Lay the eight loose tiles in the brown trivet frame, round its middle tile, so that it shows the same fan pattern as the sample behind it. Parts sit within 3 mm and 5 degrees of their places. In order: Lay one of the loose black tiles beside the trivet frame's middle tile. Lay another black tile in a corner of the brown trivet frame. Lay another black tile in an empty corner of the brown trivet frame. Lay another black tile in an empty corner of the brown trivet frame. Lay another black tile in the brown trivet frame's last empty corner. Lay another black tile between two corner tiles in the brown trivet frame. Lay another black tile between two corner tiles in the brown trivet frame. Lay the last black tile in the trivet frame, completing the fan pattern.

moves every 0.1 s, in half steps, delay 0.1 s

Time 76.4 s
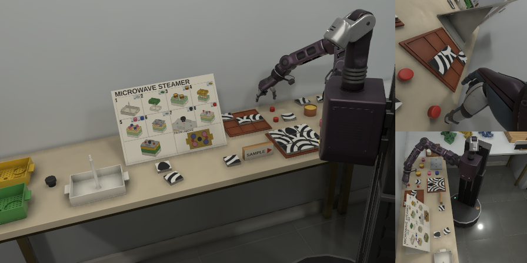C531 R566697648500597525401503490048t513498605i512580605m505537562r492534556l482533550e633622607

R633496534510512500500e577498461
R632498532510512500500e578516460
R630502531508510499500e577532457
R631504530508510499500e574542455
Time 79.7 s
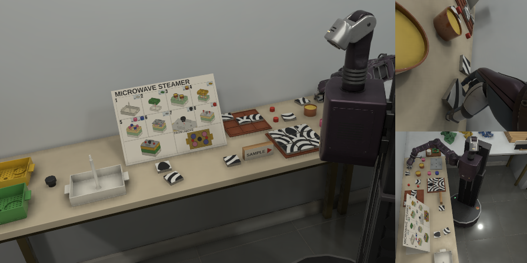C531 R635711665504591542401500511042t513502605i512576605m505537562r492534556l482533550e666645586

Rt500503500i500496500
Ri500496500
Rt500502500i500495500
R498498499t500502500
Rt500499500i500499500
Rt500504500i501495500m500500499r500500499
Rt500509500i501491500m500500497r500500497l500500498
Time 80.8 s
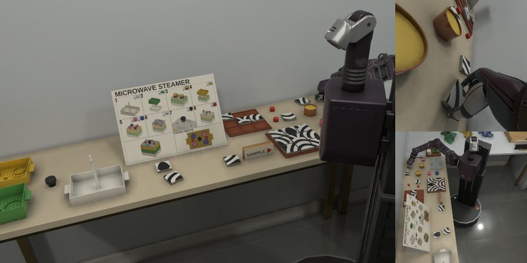C531 R635710665504591542401500511035t513505605i513568605m505537559r492534553l482533548e667644586

R428458481502492497500m500500497r500500498l500500498
R397468473503488495500t500513499r500500498l500500498e484446516
R378476467503486495500
R368484465505484496500m500500498r500500498l500500498
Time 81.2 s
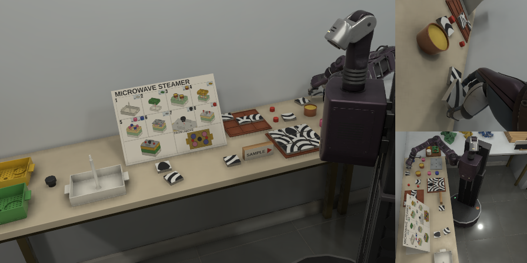C531 R623702662504590543400502507034t513506605i513568605m505537556r492533551l482533546e666635587

R368486465505484496500
R370488466505486496500
R368492465505486496500m500501498r499501499l500501499
R367496462505484496500
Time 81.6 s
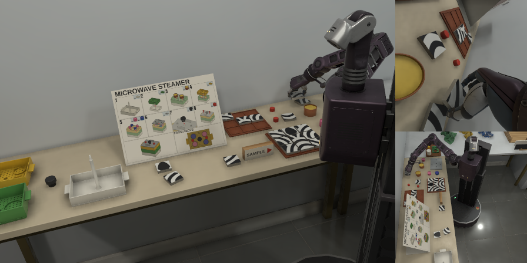C531 R596699655503588547400505496034t513506605i513568605m505537554r492533549l482533544e656625595

R369498460504484498500e417482547
R369502460502484497500
R369502463504486498500r500501499l500501499
R380506466507486497500
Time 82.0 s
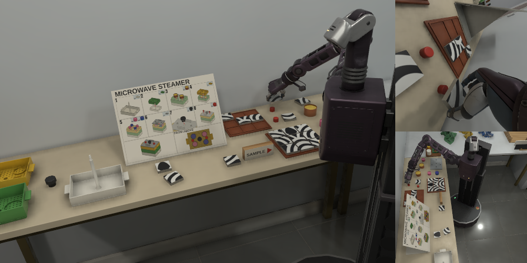C531 R570699648500587549401508485035t513506605i513568605m505538552r491534548l482534543e640620604

R395506472506488499500
R420512477504490498500
R443514484503494500500
R471510489
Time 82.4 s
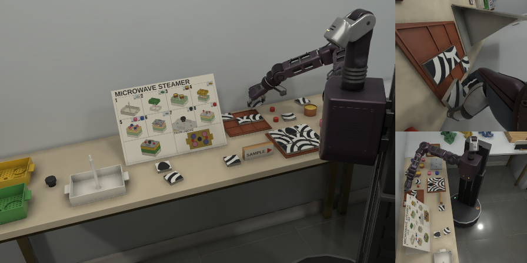C531 R548701643497586551403510477035t513506605i513569605m505538552r492535547l482535543e631635610

R489504495
hold
hold
hold
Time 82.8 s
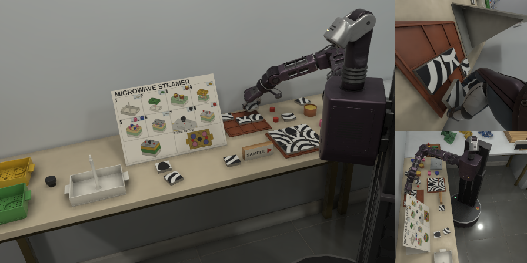C531 R544702642496585552403510476035t513506605i513569605m505538552r492535547l482535543e628639611

R500498497
R500500497
R498508499
R498520499
R498524499
R498520496502498501500
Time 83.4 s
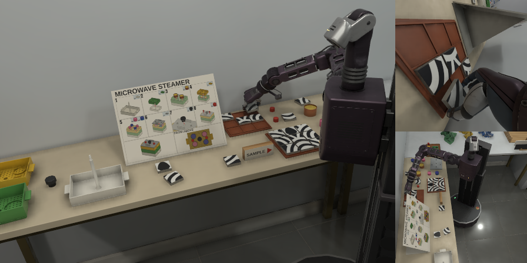C531 R544704642496585552403510476035t513506605i513569605m505538552r492535547l482535543e628640611

R500514497
R500510497
R496504495
R496502492497500500500
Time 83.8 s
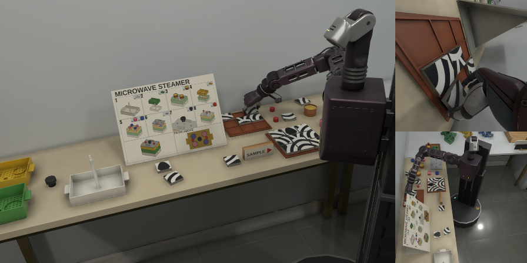C531 R544708642495585552404510475035t513506605i513569605m505538552r492535547l482535543e627642611

R499504494485500507500
R503506500475502514500t501509500i500491500r500501500
R502504504481502513500t500504500i500498500
Rt500499500i500501500r500499500
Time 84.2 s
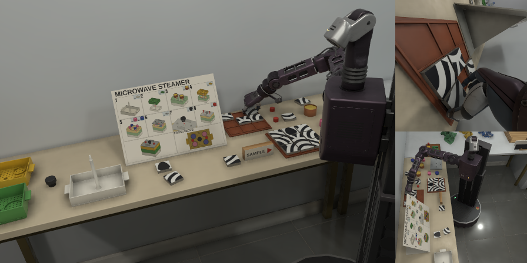C531 R544709641492589545403503475035t513505604i513568605m505538552r492535547l482535543e627642611

R501500498t500497500i500503500r500499500
Rt500495500i500505500
Rt500491500i500512500m500499504r500500503l500499503
Rt500493500i500510500m500498506r500499503
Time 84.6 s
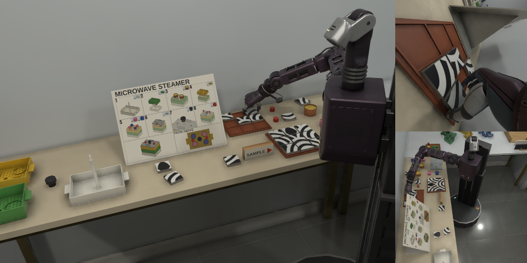C531 R544709642489590542403500476040t513502605i512572605m505538552r492535547l482535542e628641611

Rt500498500i500506500m500499507r500499506l500498505
R498498499m500500505l500499502
R498494499i500499500m500500504
R500492497m500500503r500500502l501500501
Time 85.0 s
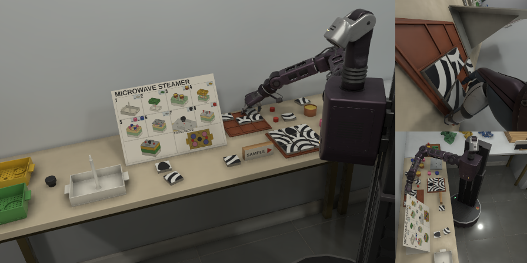C531 R544709642489590542403500476049t513497605i512581605m505536559r492534553l482533547e628641611

R500492497
Rr500500502
Rr500500501l500500501
Rl500500501
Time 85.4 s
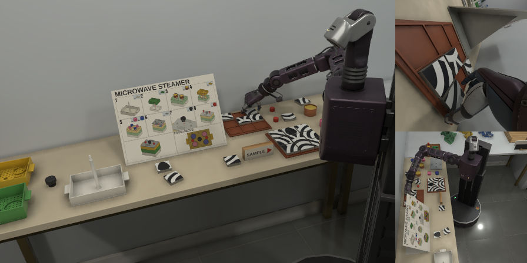C531 R544708642489590542403500476048t513498605i512580605m505536562r492534555l482533548e628641611

Rl500500502
hold
R501500496
hold
R501500496
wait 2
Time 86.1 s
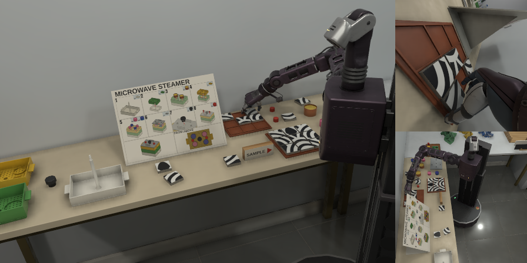C531 R544708641489590542403500476048t513498605i512580605m505536562r492534555l482533550e628641611

hold
R504480498
R513462502500498500500
R542456513498496499500
R576464525500492500500
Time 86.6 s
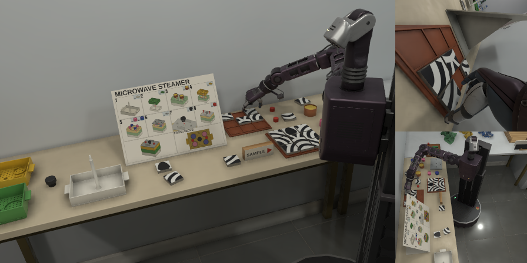C531 R546704642489590541403500475048t513498605i512580605m505536562r492534555l482533550e629638610

R607472537500490500500
R623478544500488500500
R628484545500488500500e566496469
R628490545500486500500e564518469
